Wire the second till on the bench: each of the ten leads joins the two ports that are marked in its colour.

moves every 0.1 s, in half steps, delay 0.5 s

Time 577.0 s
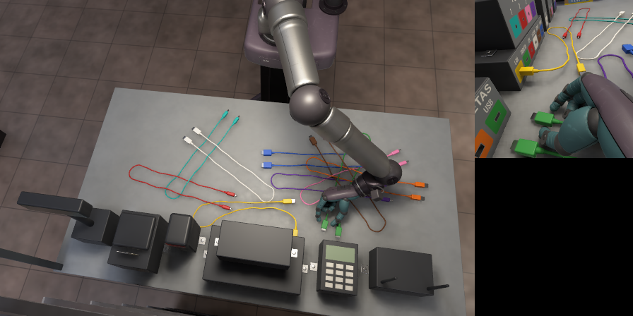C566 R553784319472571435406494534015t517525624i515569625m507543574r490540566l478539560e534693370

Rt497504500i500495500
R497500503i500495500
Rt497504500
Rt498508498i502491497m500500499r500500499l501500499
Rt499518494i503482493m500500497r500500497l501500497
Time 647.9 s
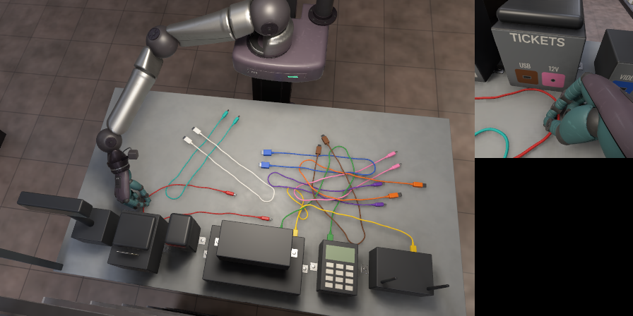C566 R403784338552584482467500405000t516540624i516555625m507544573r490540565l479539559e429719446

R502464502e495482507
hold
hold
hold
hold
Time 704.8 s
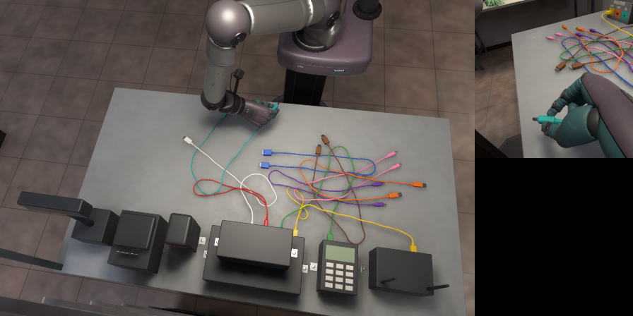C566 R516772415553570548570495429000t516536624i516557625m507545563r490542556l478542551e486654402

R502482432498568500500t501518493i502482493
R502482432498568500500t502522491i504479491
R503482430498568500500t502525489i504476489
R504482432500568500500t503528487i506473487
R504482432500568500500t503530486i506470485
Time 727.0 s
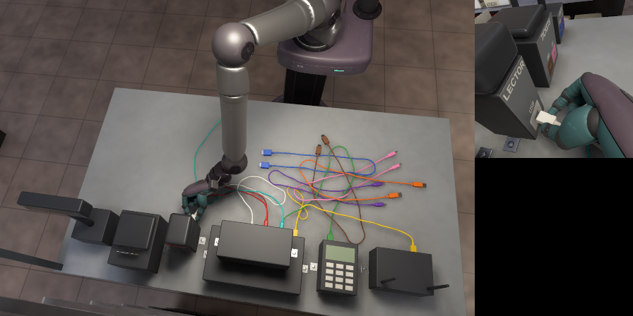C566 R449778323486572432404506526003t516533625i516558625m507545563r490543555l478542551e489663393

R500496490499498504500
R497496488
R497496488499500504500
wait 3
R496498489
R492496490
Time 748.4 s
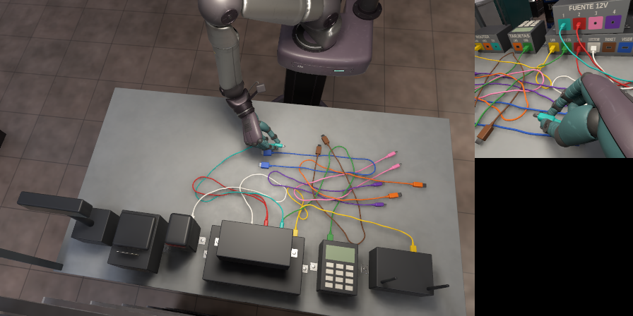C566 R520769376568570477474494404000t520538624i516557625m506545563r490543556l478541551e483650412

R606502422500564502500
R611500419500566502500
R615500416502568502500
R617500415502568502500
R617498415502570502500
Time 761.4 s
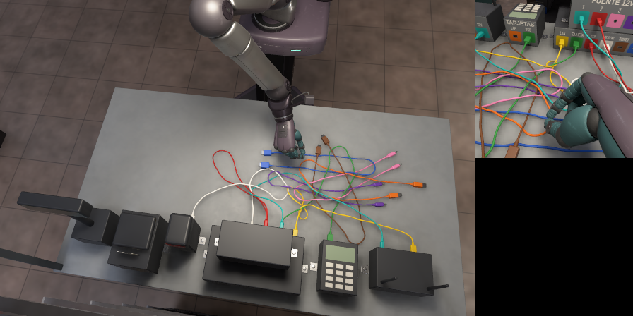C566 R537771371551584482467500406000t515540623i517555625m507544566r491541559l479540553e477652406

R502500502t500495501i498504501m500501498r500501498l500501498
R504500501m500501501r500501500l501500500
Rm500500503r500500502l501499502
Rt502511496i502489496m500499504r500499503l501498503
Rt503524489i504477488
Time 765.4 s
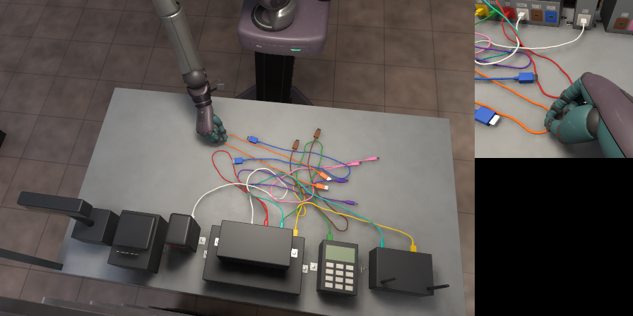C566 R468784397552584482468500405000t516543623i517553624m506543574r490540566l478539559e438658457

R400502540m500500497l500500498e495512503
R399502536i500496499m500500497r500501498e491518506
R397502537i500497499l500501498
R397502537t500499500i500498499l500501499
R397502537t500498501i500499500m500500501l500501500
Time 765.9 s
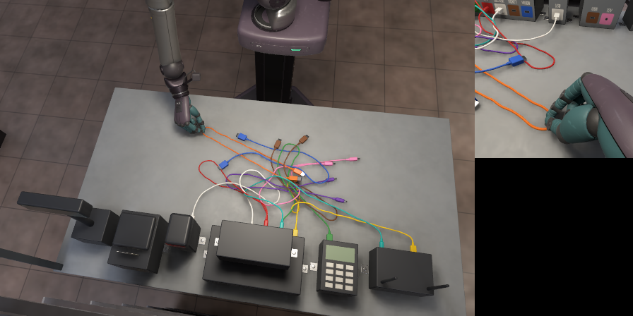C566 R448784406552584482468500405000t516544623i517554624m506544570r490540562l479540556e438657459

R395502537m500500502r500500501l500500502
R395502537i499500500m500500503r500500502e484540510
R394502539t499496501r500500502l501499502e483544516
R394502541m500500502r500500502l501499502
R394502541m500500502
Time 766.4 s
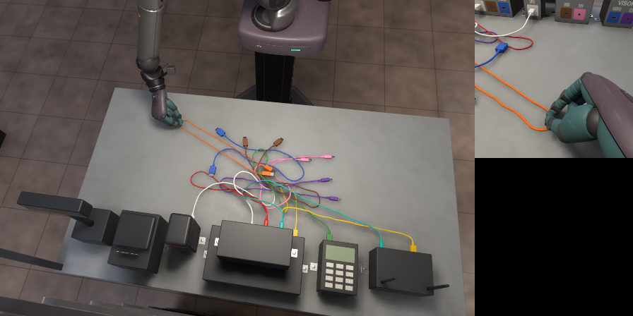C566 R427784414552583482468500405000t515544623i517554625m506544566r490541559l479540553e436662459

R394496539r500499502
R402484538l500500501
R430458527m500500501
R455436520t496496502i499498500
R478430511t496493502i500498500m500500503r500500503l500500502e510456510
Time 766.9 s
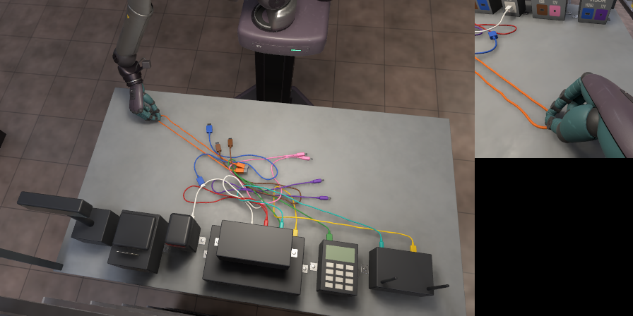C566 R406784421553583482469500405000t516545622i517555625m506543570r490541562l479540556e433671461

R497444497r500500502e511460506
R505466495e507476503
R503484497e503490497
hold
hold
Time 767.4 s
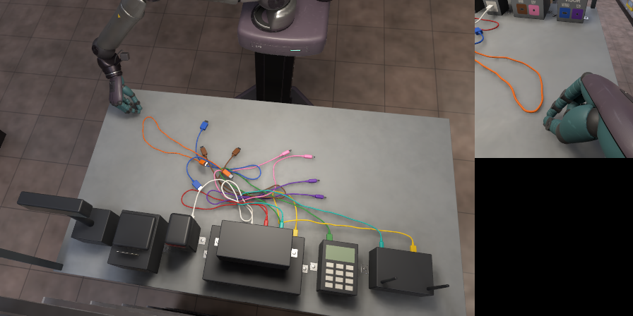C566 R390777427552584482468500405000t516542624i516555626m506543572r490540564l479539557e432673463

hold
hold
hold
hold
R504498499
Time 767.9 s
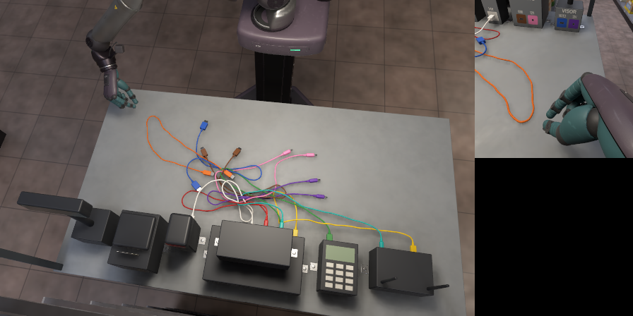C566 R390772426552584482468500405000t515538625i516556626m506543574r491540566l479539559e433669463

hold
hold
hold
hold
hold
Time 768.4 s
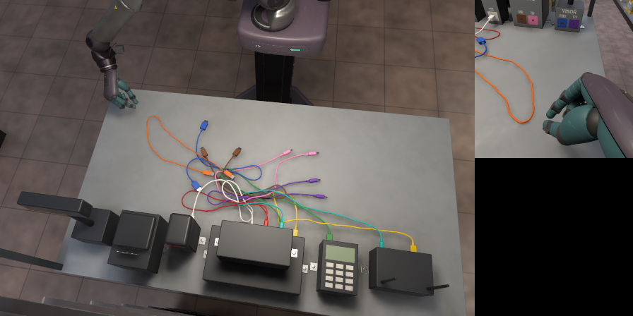C566 R390772426552584482468500405000t515538625i516556626m506543574r491540566l479539559e433669463

hold
hold
R517494482500506498500t500493500i499507500
R534490460497510497500t500485500i499515500
R555486433495516495500
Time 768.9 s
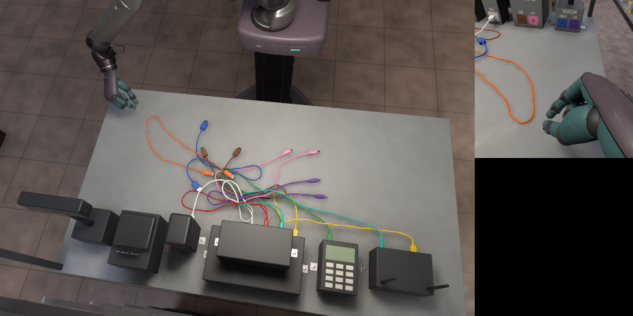C566 R391772426552584482468500405000t515538625i516556626m506543574r491540566l479539559e433669463

R569484413495522495500
R581488401494526493500e526446478
R587492393492526493500
R589496393492526493500
R591498390492526493500
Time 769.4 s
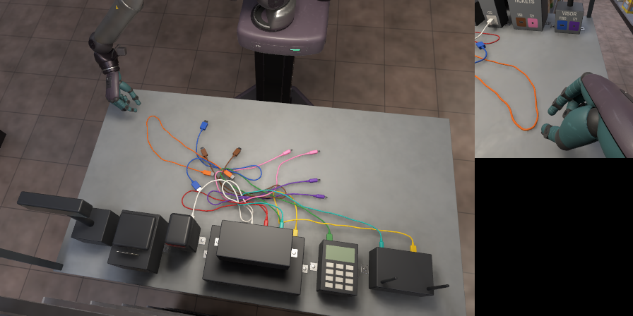C566 R395770420552583479463499407014t515526625i516567626m506544574r491540566l479539559e435665461

R590500388492528493500
R590500388492528493500e508488488
R590502388490528494500e502500489
R589504393490526494500
R587512399492526493500
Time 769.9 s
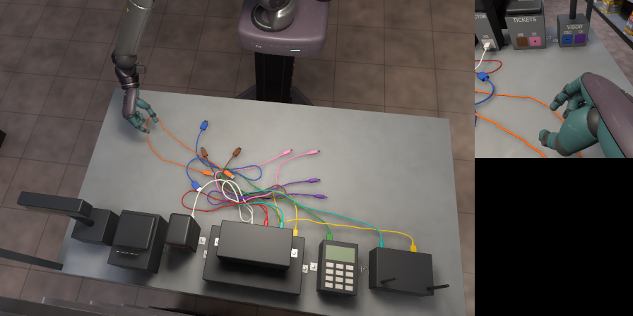C566 R413769397551579465446497416019t515523625i516571626m506544574r491540566l479539559e440655456

R579518409492524493500
R564520427495520495500
R547518445495516497500
R526512468
hold
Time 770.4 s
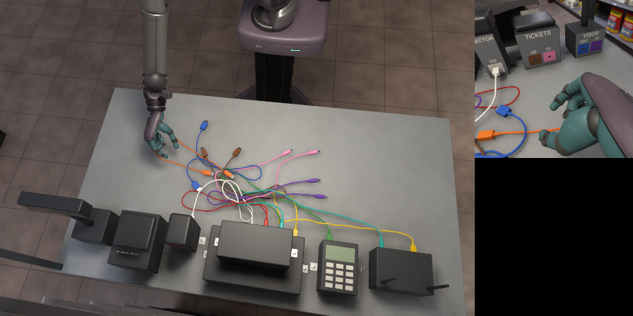C566 R432770373546573450430495428019t515523625i516571626m506544574r491540566l479539559e441655452

R503500497
hold
hold
hold
hold
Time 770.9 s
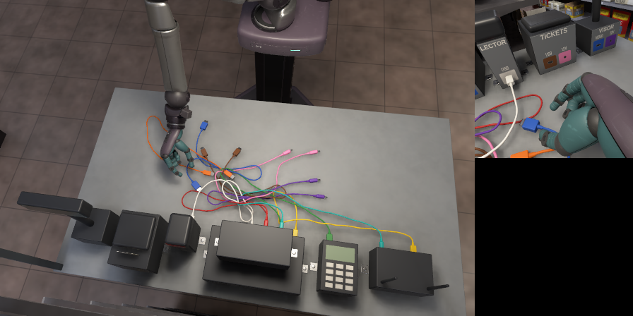C566 R441773361543571444423495436019t515523625i516571626m506544574r491540566l479539559e442659443

hold
R500498502
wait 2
R512510487
R523522473
R531538463
R529546463
R519546475
R512538487
R505522497
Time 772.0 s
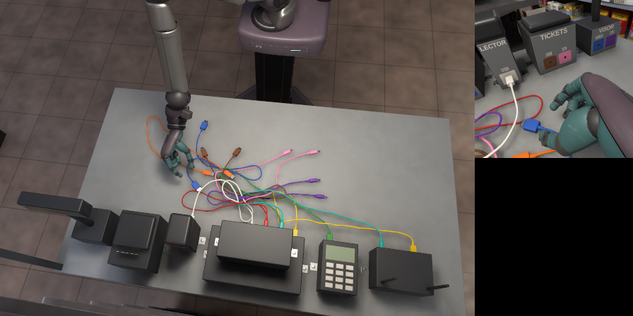C566 R442774360542571443423495436019t515523625i516571626m506544574r491540566l479539559e442661441

hold
hold
R502502502
hold
Rt498499500
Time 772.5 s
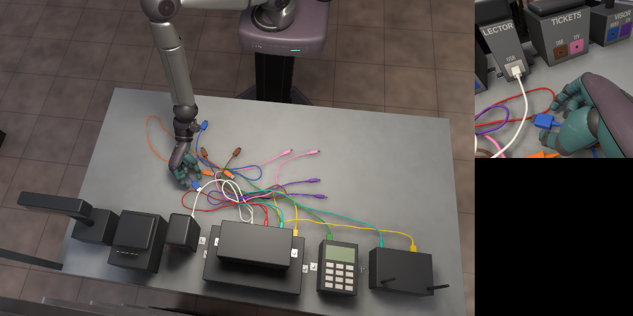C566 R446783354542571443423495436019t515523625i516571626m506544574r491540566l479539559e442669434

Rt498506500i499493500
hold
Ri500493500
Rt498506499i501492499
Ri501492499
Rt498501499i501496499
Rt498509497i501491497m500500499
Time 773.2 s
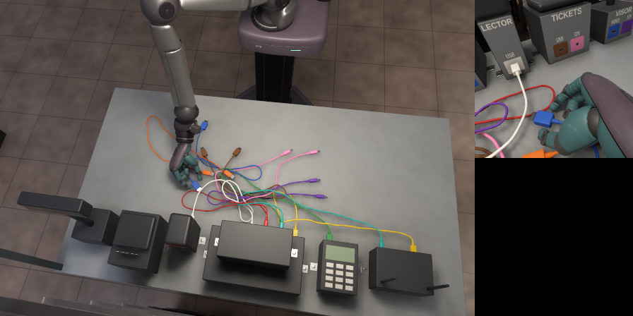C566 R446784354543571443423495436013t517526625i515566626m506543574r491540566l479539559e442669434

Rt499518495i503483494m500500497r500500497l500500497
Rt500524492i504478491
Rm500500497l501500497
R500492502t500520494i502481493m500500497r500500497l501501498
R500480502t500517495i500483493m500500497l501501498
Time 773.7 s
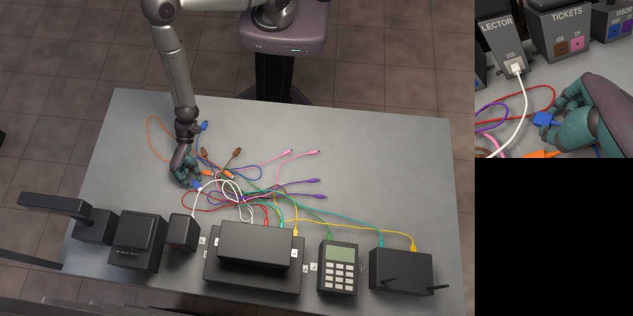C566 R446784354542571443423495436008t517528624i516560626m506544574r491540566l479539559e442669434

R500464502t501515496i499485495m500500497r499500497l500500498
R502450502498500500500t502510497i501489496m500500497r499500497l500500498
R502444502m500500497l500500498
R502448500m500500497r500501497l500501498
R502462500i501490497m500500497l500501498
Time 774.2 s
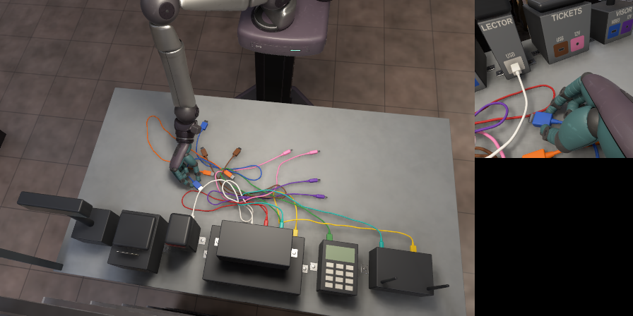C566 R446783354542571443423495436007t516530624i517560626m506544569r491540561l479540555e442668434

R502478500
R502490502
Rm500501499r500502499l500501499
hold
hold
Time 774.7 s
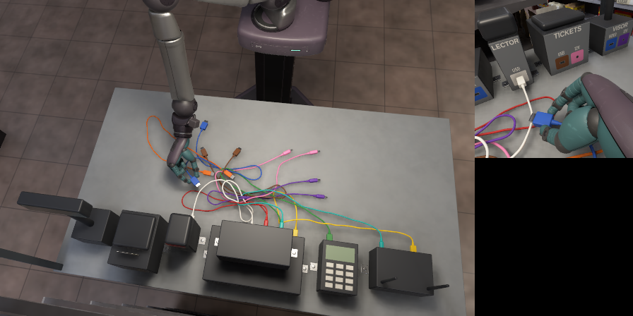C566 R446773354542570443423494436007t517529624i516560625m506544565r490541557l478541552e444659437

R515496493500512500500t502515496i502485495
R529494483500522500500t502516495i503484494
R547492471500536500500
R558490465500546500500
R569490460500556500500t502518495i503482494
R579490456500564500500t502522493i503479492
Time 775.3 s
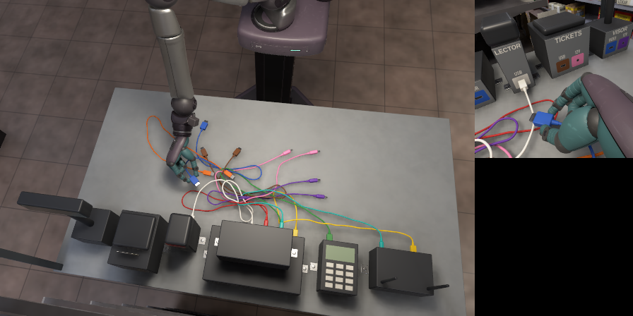C566 R446772354541570442422495438008t517530624i515560626m506545563r490543556l478542551e445658436

R582492454502568500500t503525491i504476489
R585494451502568500500t503528489i505472487
R582502443502566500500t503530487i506469485
R577512438502560500500t503534485i507467483
R555528435502546500500
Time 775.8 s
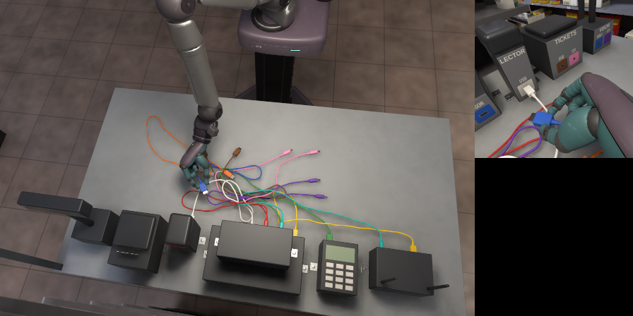C566 R458770345521570431406495467007t518530624i516560626m506545563r490543556l478542551e461655417

R531538436500530500500
R509538445t502526490i505473488
R499528457t501518494i504481493m500501499r499501499
R496514474t501515495i503484494
R496506489500500500500
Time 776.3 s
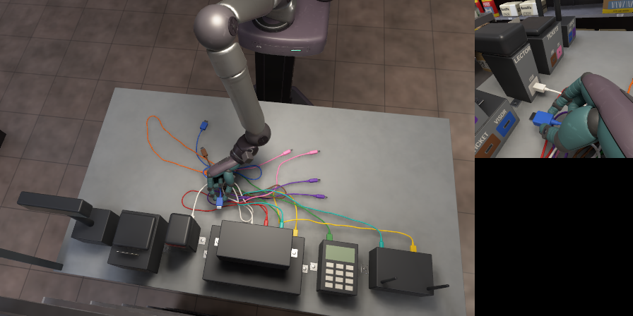C566 R473771333489570430401496511006t518531624i516560625m506545563r490543556l478542551e483660399

hold
hold
R500498502
hold
R500498500
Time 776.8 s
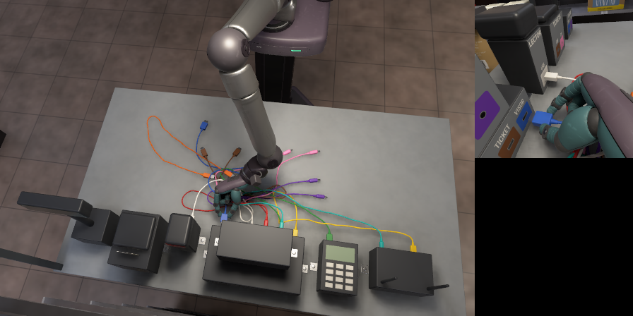C566 R473777324484570431402495518008t518530624i517560626m506546562r489543555l478542550e486668394

R500498498
R499500496
R499500494
R499500494502498500500
R499498494
R497498495
R497498495
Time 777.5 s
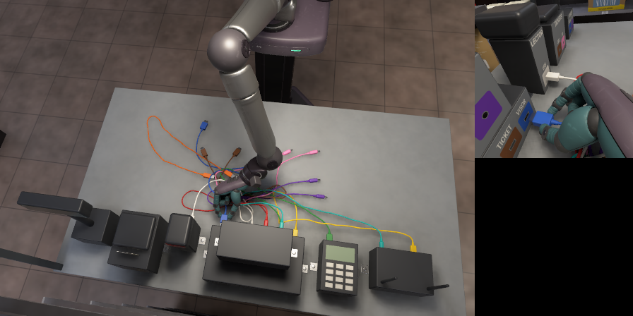C566 R473777324484570431402495518008t518530624i516560626m506546562r489543555l478542550e486668394

R499500494
R501500494500500498500
R500498492497500497500
R500498492t502519494i503480492m500499501
R502498489499500494500t502522492i504477490
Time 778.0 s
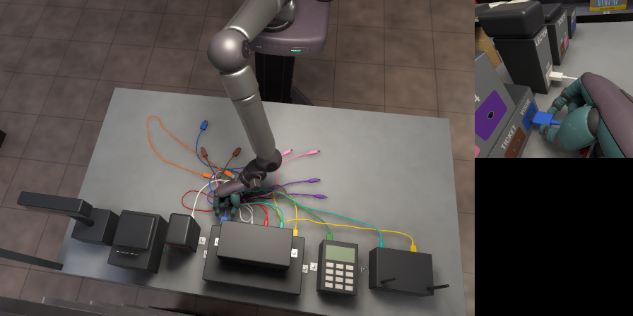C566 R473777322485571431402495517008t518530624i516560626m506546562r489543555l478542550e486669394

R501500487499500494500t502526491i504474489
R501500485499500494500t503529489i506471487
R501500485499500494500t503532487i506468484
R501500485t504532486i506466482
R501498485
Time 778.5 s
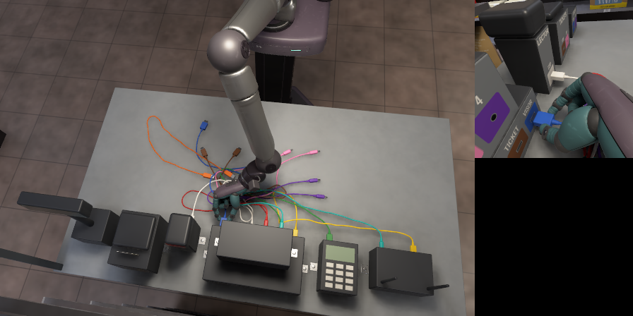C566 R473777321486571431402497517007t518530624i516560625m506545562r489543555l478542550e486669394

R503498485
hold
hold
R503498493
hold
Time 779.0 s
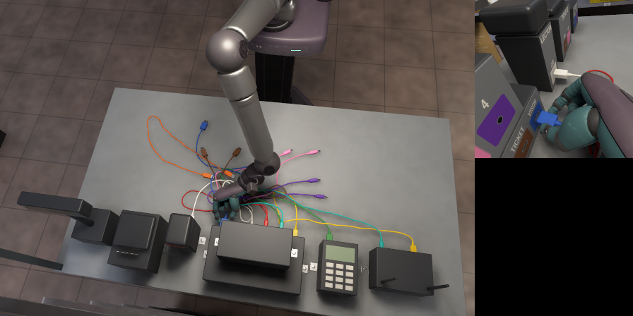C566 R473778319488571431402501518006t518532624i515561626m506545563r489543555l478542550e485670394

hold
R500498492
R498496490
hold
hold
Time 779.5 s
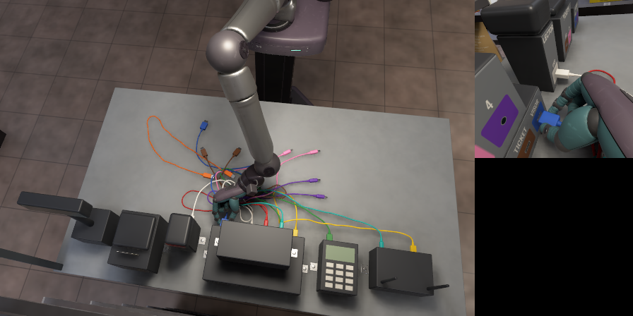C566 R473778318488572431402501518006t518532624i515561626m506545563r489543555l478542550e485670394

hold
R498498492
R496498491
hold
hold
hold
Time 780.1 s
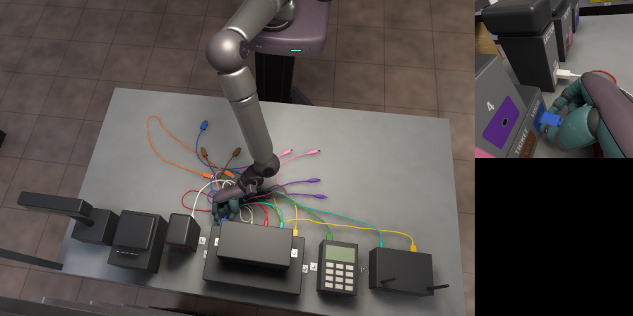C566 R473777318488572431402501518006t518532624i515561626m506545563r489543555l478542550e485670394

hold
R498498492
R498498492
hold
hold
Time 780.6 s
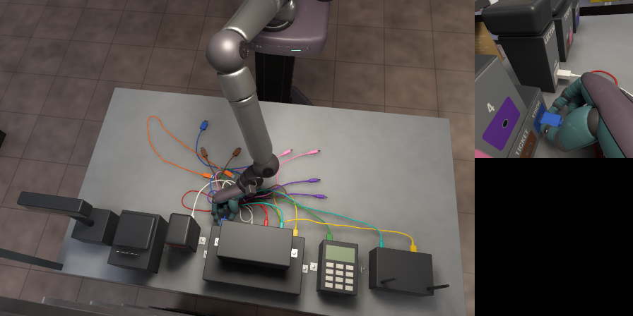C566 R472778318488572431402501518006t517531624i515560625m506545563r489543555l478542550e485670394

hold
R498498490
R496496489
hold
hold
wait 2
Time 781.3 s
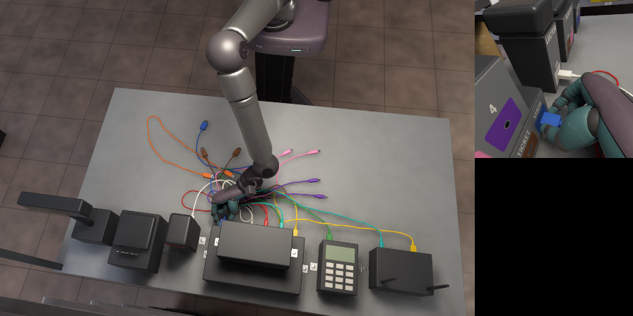C566 R472777317488572431402501518006t517531624i515560625m506545563r489543555l478542550e485670394

R499498496
R500498500
R500498502
R501498506
hold
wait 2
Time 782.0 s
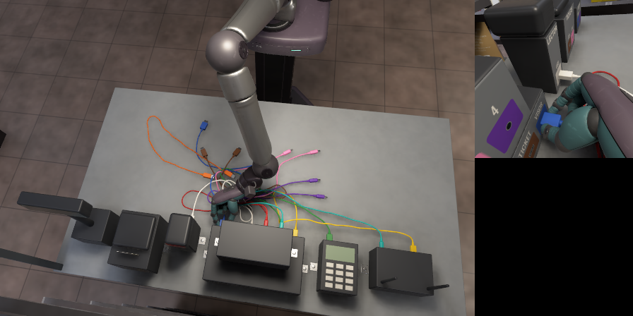C566 R472777317488571431402501517006t516531624i515561625m506545563r489543555l478542550e485670394

Rt504525490i505474488
Rt501509497i501491497
Rt500499500i500501500
Rt500497500i500503500
Rt500495500i500504500
Rt499493500i500507499m500499505r500498504l500498503
Rt499496500m500499504r500499503l500499503
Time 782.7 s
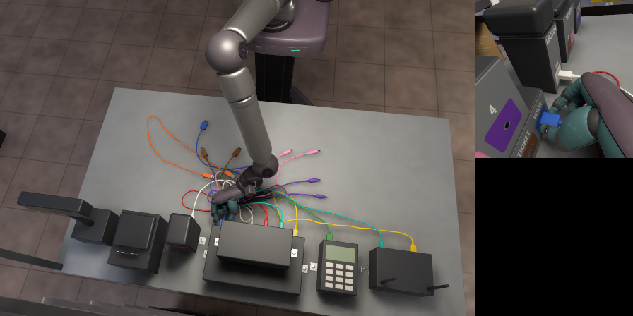C566 R472777317488571431401501517007t517531624i515561626m506545563r489543555l478542550e485670394

Rt499499500i500503500m500499508r500498507l500499504
R499496504m500500506r500499503
R502480518t499501500m500500506r501497504l501498504
R504460536500502500500m500500502r501499503
R506442556500516500500m500500502l501499503
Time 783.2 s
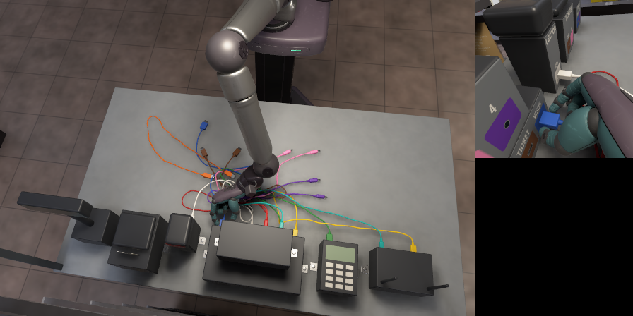C566 R472777317488571431402501517017t516524624i515569625m506544566r490542558l478541553e485670394

R505436569502532500500r500500502e499446523
R502444565504548499500r500500502l500500502
R495458554506558499500
R493470544505564497500r500501501
R494474540507568496500
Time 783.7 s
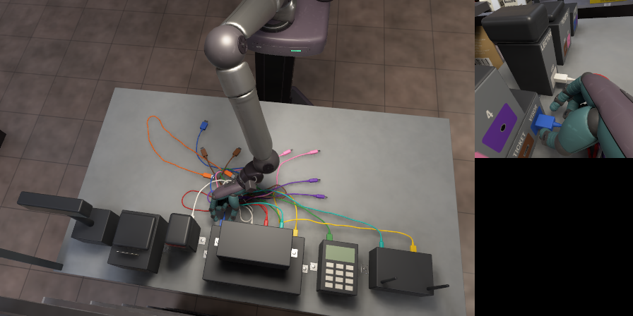C566 R473772322487571431402501520016t515525624i515570626m506543573r491540564l478539558e484664396

R492476541507568496500
R492478541507568496500
R490486541505568497500
R490492541505568495500
R489494541505568495500
